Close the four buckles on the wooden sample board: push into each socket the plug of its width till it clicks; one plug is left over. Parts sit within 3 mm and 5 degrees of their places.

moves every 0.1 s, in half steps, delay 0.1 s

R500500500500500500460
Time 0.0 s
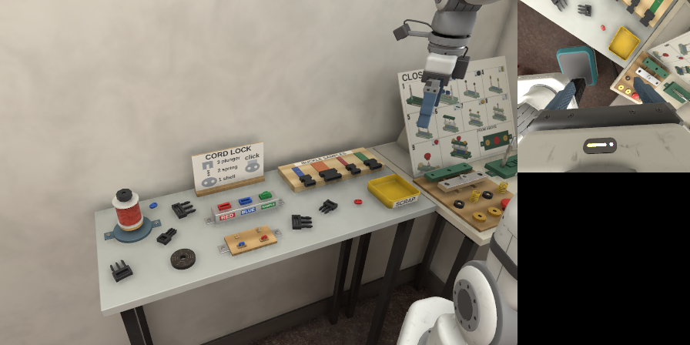C534 R585583426500600500550500586110e582506335

R492510502500498500460
R481526505500496500460
R463550509500484500460
R448568514500468500460
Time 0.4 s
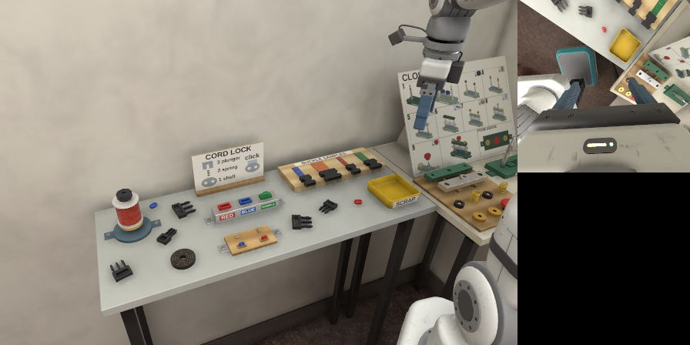C534 R583586427500600500548500588087e582506336

R437582518500448500500
R432588519500432500500
R430590518499424502500
R433590517499422502500
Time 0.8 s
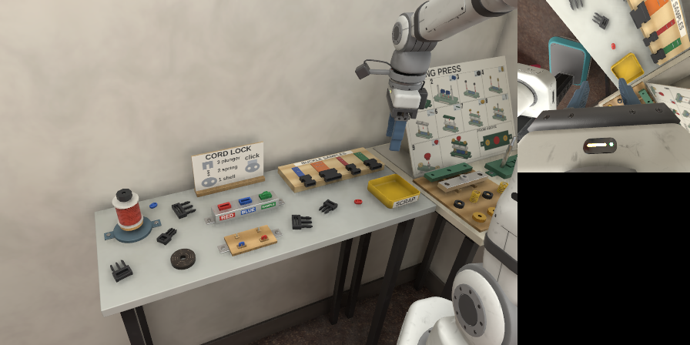C534 R570603431500600500511500599052e580507345

R432590519500422500500
R432590519502424501500
R435588518502426501500
R440586517499430502500
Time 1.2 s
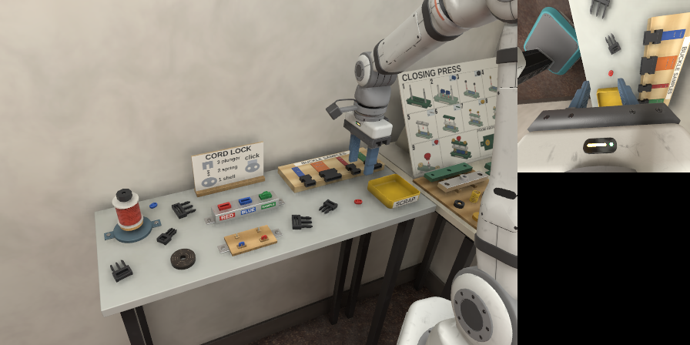C534 R556622435500600500457500590051e575511359

R446578513499446502500
R457566510502466501500
R471546507502482501500
R484528505
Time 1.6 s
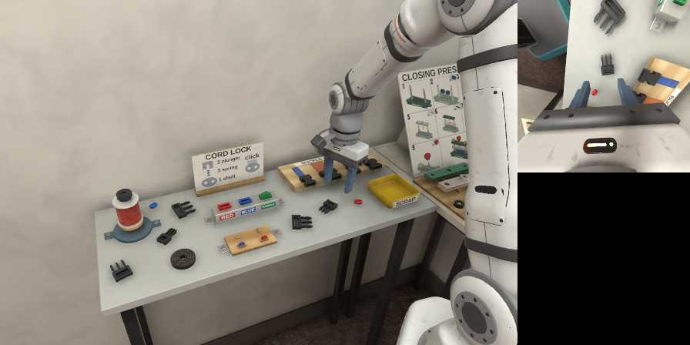C534 R545637438500600500429500570051e568517371

R492516502
R496506503
R500502500
hold
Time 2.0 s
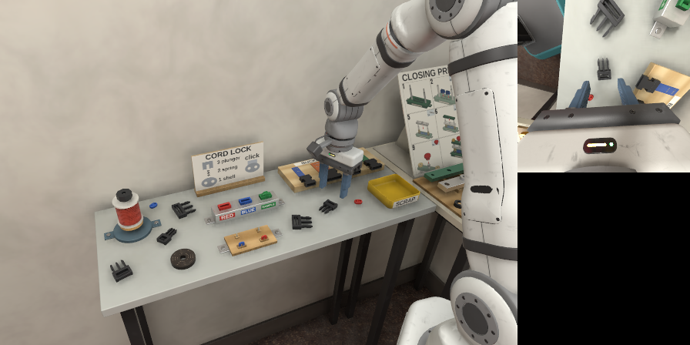C534 R544640439500600500428500569051e566519374

hold
R500502500500500500494
R500516500
R499532502500498500500
R499544502
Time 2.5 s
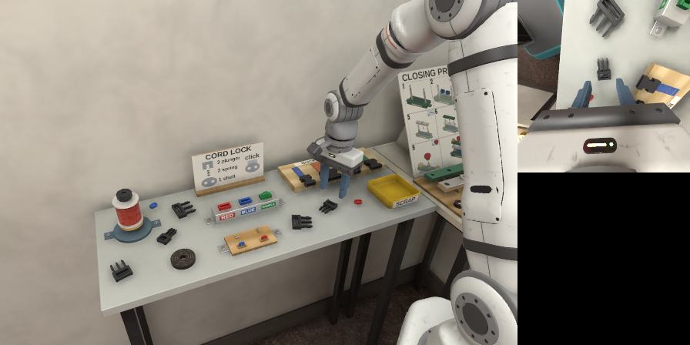C534 R544642439500600500428500569045e566519375

R499544502
R500536500
R500526500
R500514500
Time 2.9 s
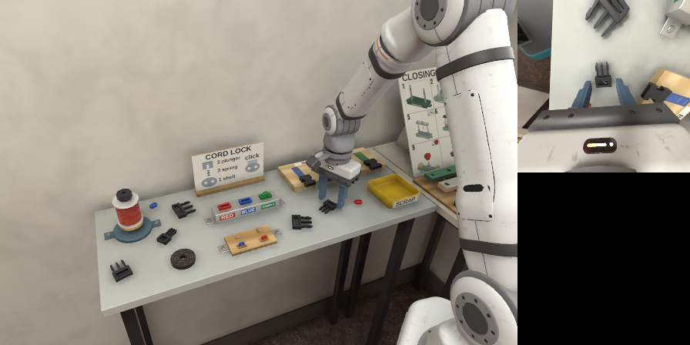C534 R544650439500600500427500569045e564523380

hold
hold
R500500500500500500460
R500500500500500500460
R500500500500500500460
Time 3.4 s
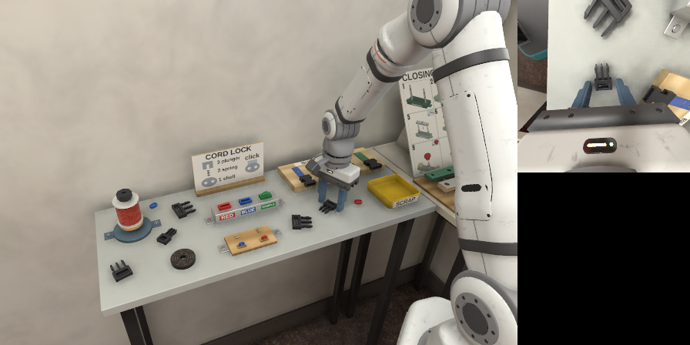C534 R544652439500600500427500569045e563524381

hold
R500498500500500500465
hold
hold
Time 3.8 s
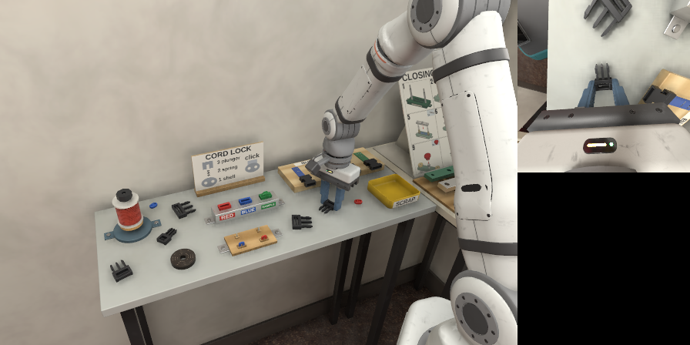C534 R544652439500600500427500569030e563524381

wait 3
R500482500500504500500
R500464500500510500500
R500462500500532500500
R500476500500556500500
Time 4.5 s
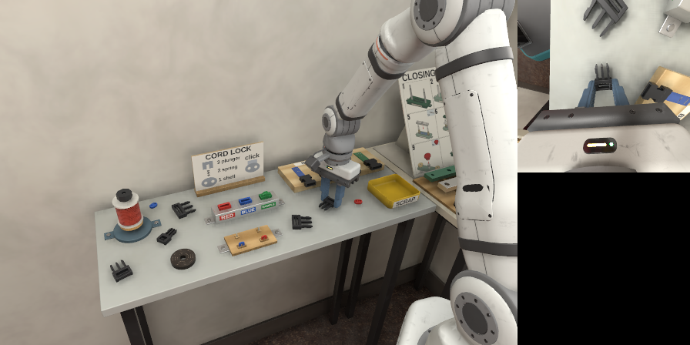C534 R544649439500600500429500571030e564522379

R500484500500572500500
R498484499500576500500
R499484497500576500500
R497486498498576499500
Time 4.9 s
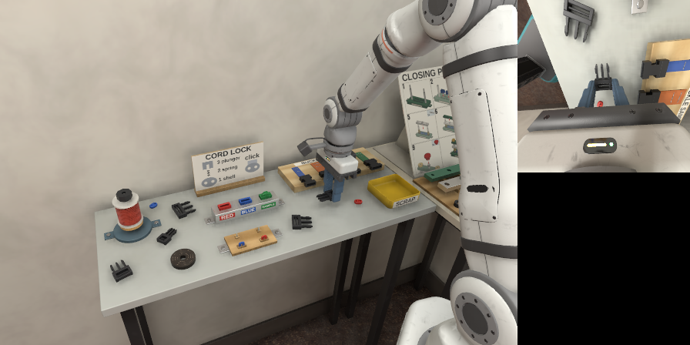C534 R543644439500600500468500595030e565520377

R497486498498578499500
R495486497501578498500
R495488497501574498500
R493492496500572500500
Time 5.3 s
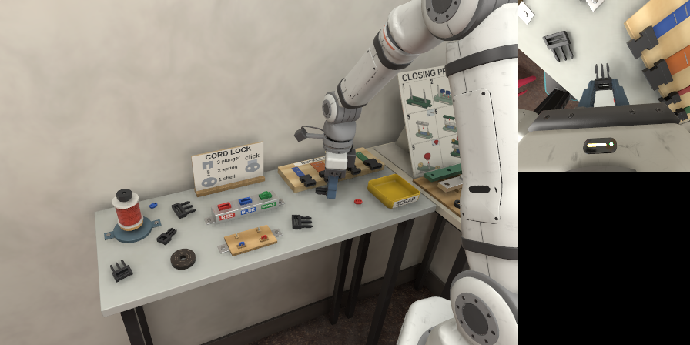C534 R543641438500600500523500597030e565519375

R490496497500570500500
R489500496500568500500
R488502498500568500500
R489506503500566500500
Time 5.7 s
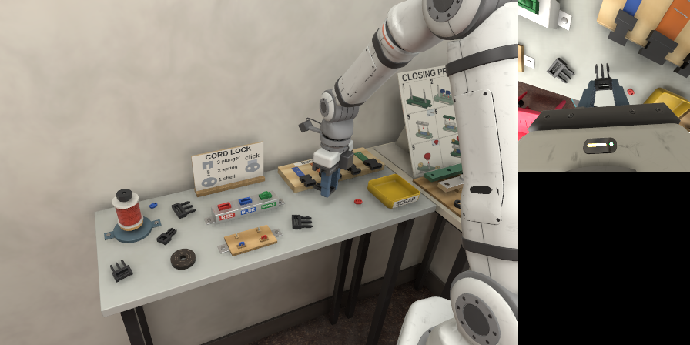C534 R541640438500600500567500574030e565519374

R489510508500556500500
R489514512500544500500
R489514515500526500500
R492514514
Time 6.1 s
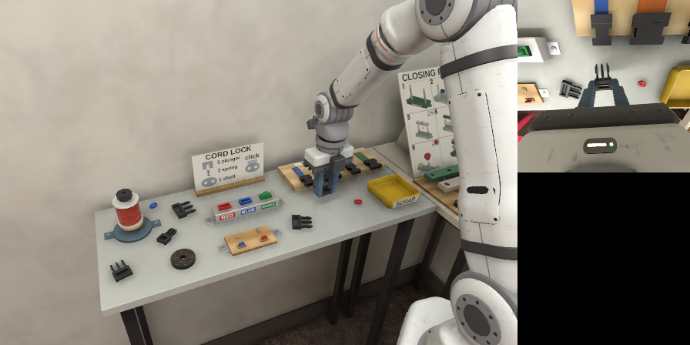C534 R538642439500600500591500542030e563520376

R495508509
R498504503
hold
hold
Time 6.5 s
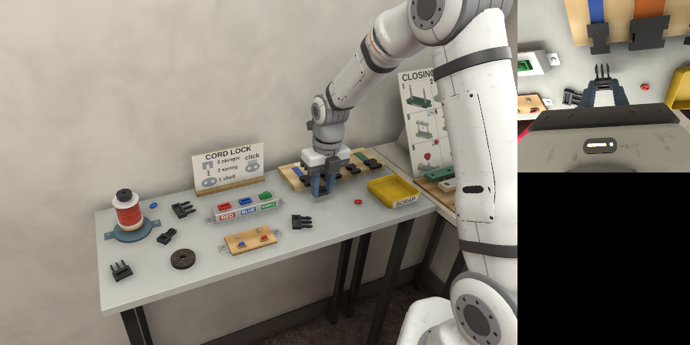C534 R537644441500600500592500538030e562522378

hold
R499508502
R497516505
R495514513
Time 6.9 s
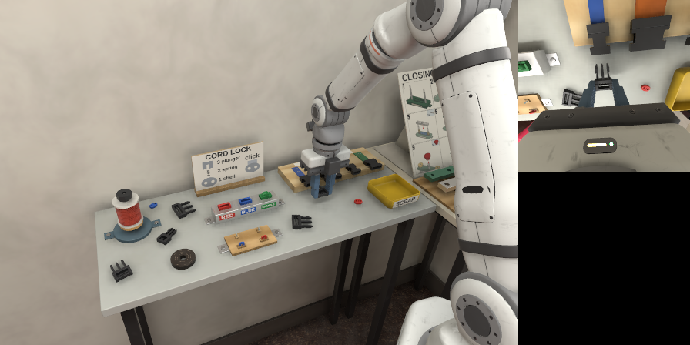C534 R537645441500600500592500538030e562522379

R493506517
R492500518
R492500518
R491500520
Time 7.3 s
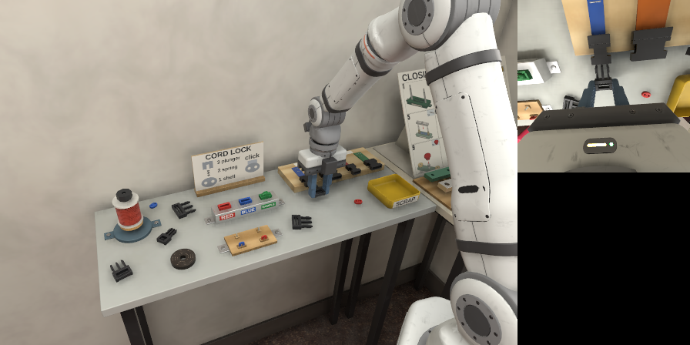C534 R536647445500600500592500538030e561524382

R492498523
R490500526
R490500526
R490500522
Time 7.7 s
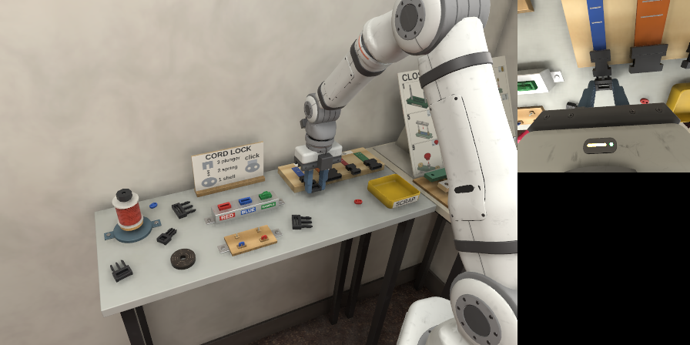C534 R534647449500600500592500538030e560527384

R491500520
R488500525
R486500529
R488502530
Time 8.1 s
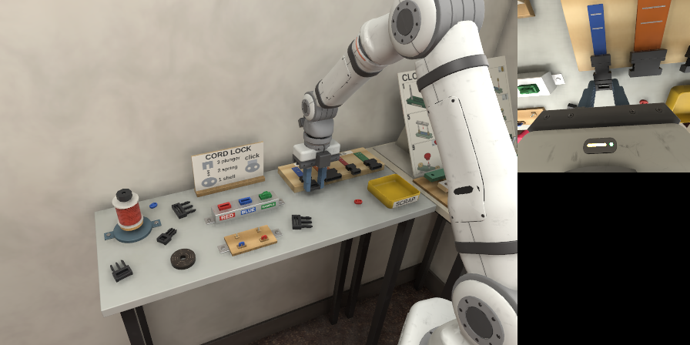C534 R533646450501600497592500538030e559529387

R488500530
hold
hold
R492500518
R497500510
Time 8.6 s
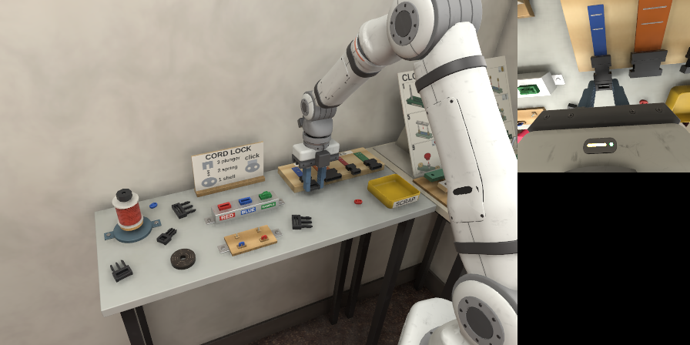C534 R533647450502600496592500538030e558529387

R500500500
R504500493
R502500492503500502500
hold
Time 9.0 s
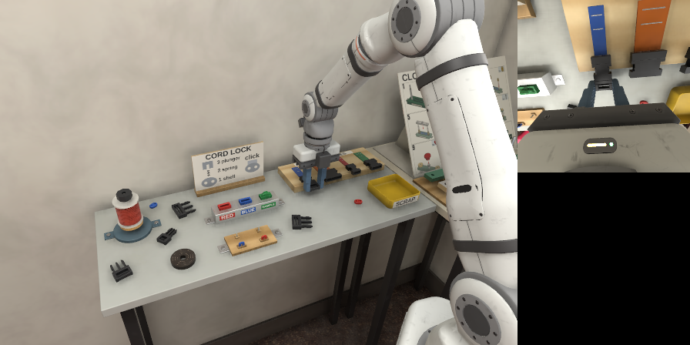C534 R533647451500600499592500538030e559527386

hold
R501500494500500500513
R501500498
hold
hold
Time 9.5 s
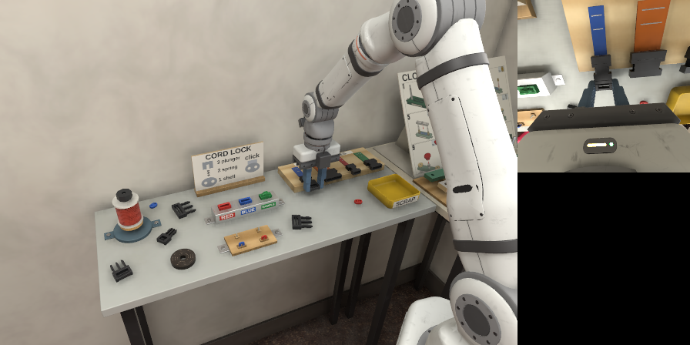C534 R533647450500600499592500539032e559527385

hold
hold
hold
hold
R498478499
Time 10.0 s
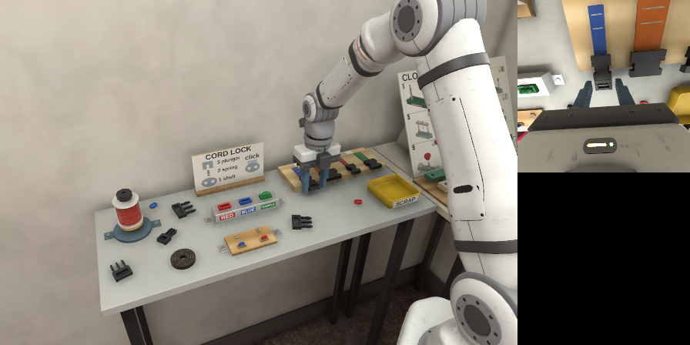C534 R533647450500600500592500539043e559527385

R495456497500502500528
R478438490500506500500
R457436478500514500500
R427448463498530499500
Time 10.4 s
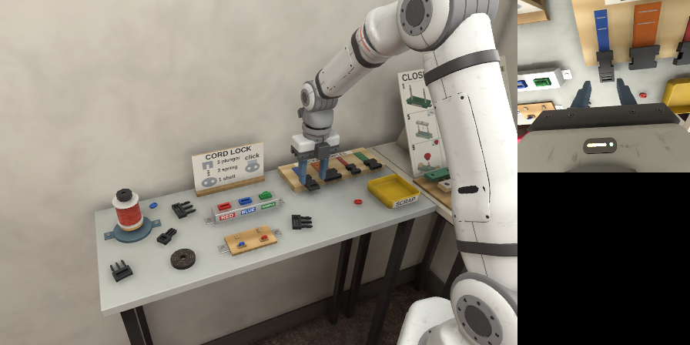C534 R531638449500600500593500536052e560524381

R403468448497548498500
R385486444494560499500
R376496446496566500500
R373500456495568502500
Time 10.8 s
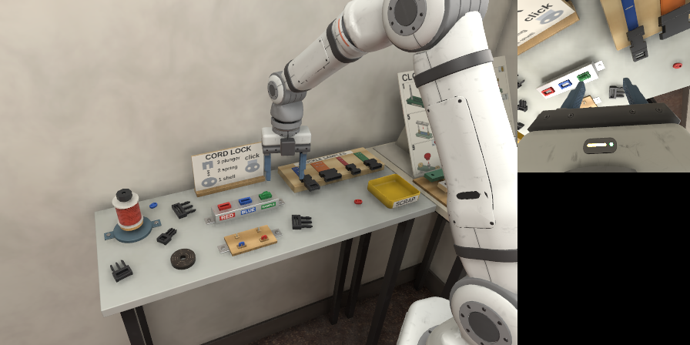C534 R510631439500600497600500502071e553522375

R369500468495568502500
R368502478495570502500
R364502488496570503500
R363502494497568505500
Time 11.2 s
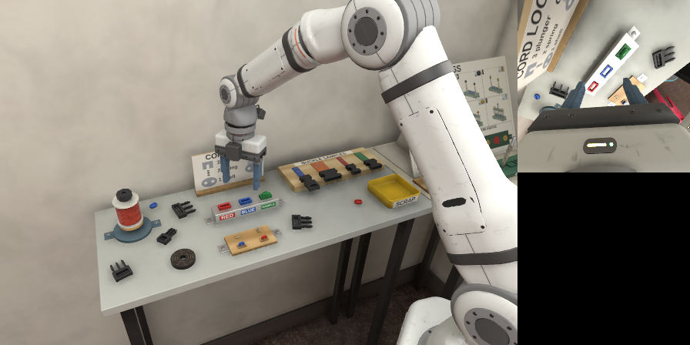C534 R483631433498600494589499454071e540528375

R367506501497566505500
R377516502497556505500
R391524503498544503500
R418532500499528502500
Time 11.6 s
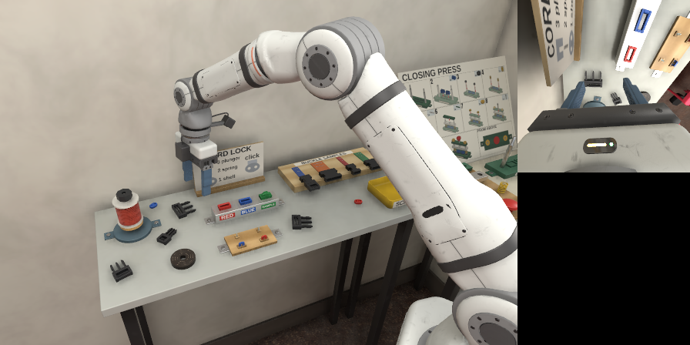C534 R456633432493600494562500421071e527539378

R444536501499516502500
R469530501
R486520501501502503500
R494510499
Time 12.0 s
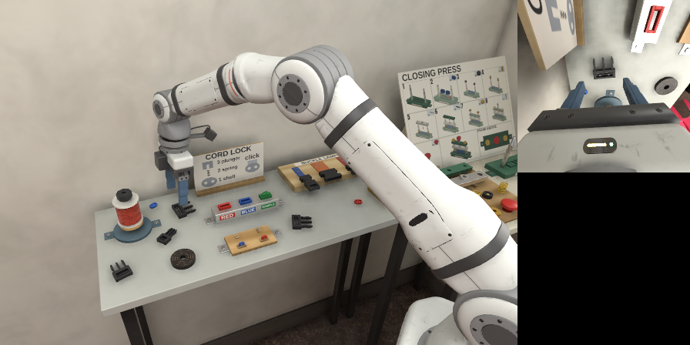C534 R446640433492599494553499415071e518549381

R498504499
hold
hold
hold
R501514498500500500494
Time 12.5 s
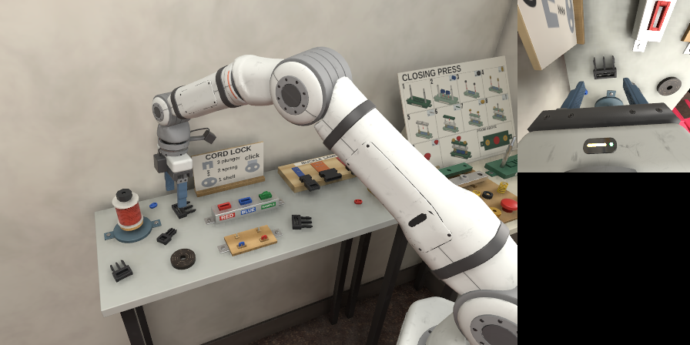C534 R445641433491599494553500415071e518550381

R502532497
R501544494
R500542496
R501534498
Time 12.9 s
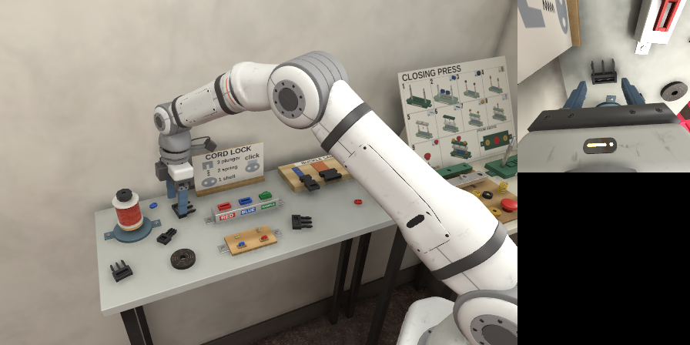C534 R445647432491599494553500415065e517552381

R501524498
R501512498
R501504498
hold
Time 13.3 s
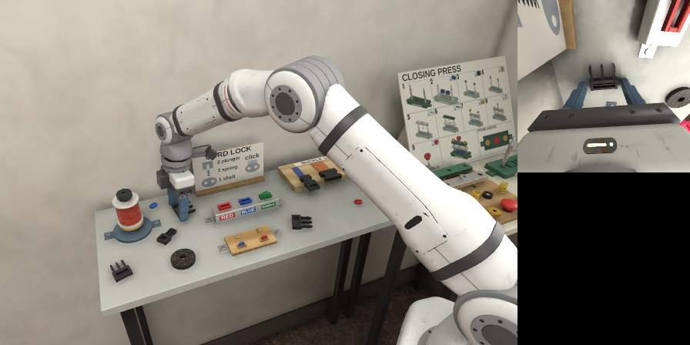C534 R445652432491599494553500415065e516554382

R502500501500500500460
R500500500500500500460
R500498500500500500460
R500498500500500500460
R500498500500500500460
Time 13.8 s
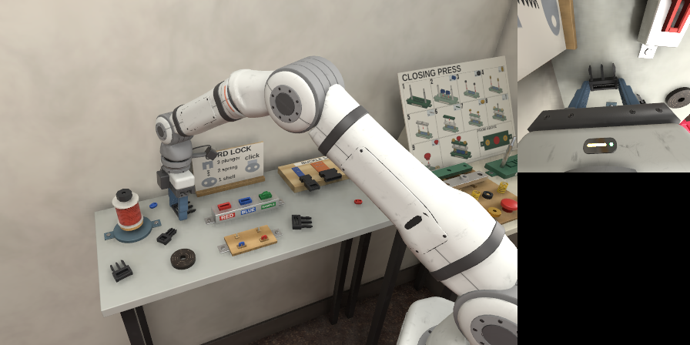C534 R445652432491599494553500415051e516554382

R500500500500500500490
R500500500500500500490
R500500500500500500490
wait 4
R500480500
R503456499500498500500
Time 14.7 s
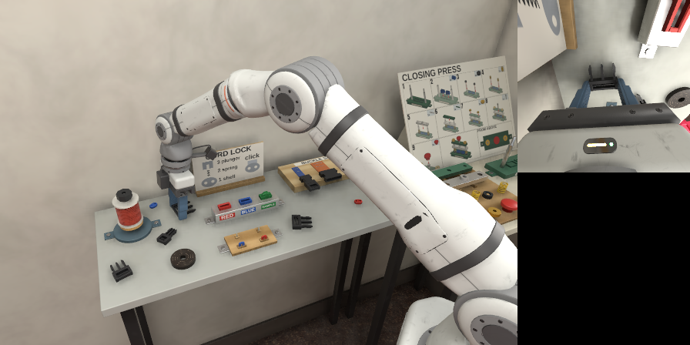C534 R445652432491599494553500415050e516554382

R511426501500496500500
R523410504500490500500
R547410506500482500500
R573422509500474500500
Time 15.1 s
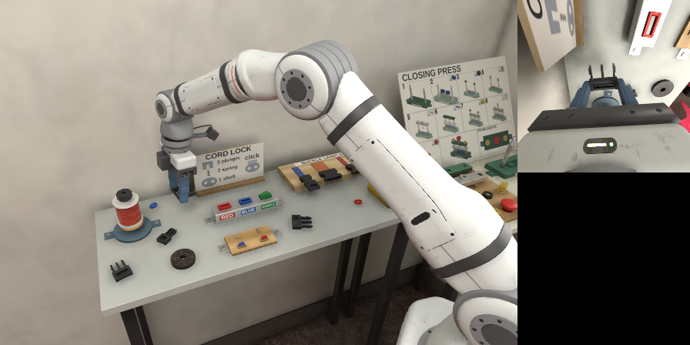C534 R448636432491599494557500418050e519548380

R601444513500464500500
R618466514498454499500
R629486515498450499500
R631496516498450499500
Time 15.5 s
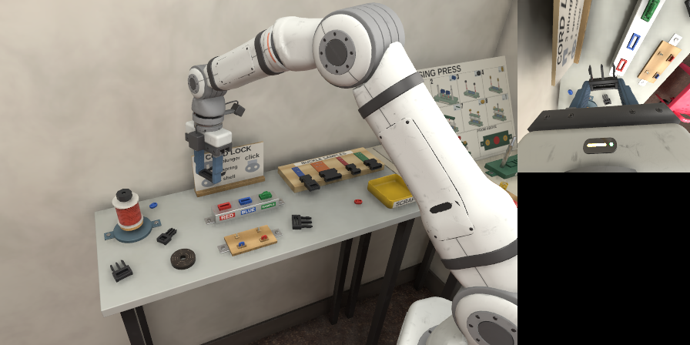C534 R470626434493599492578500437050e532535378

R631500516501450498500
R631500516501450498500
R631500516500450500500
R631500516498450499500
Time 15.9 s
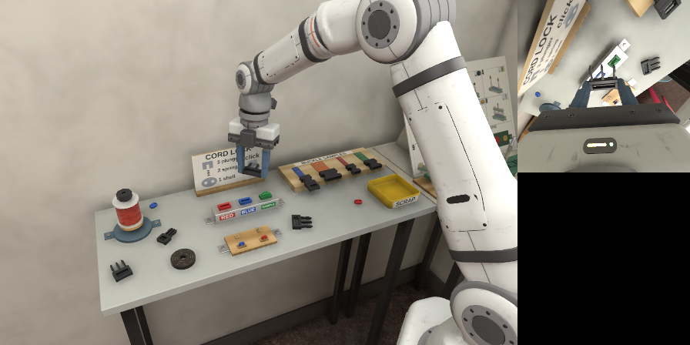C534 R497626438496599490595500468050e545526376

R631500516499448497500
R631500516501448498500
R630500518500450500500
R630502518500450500500
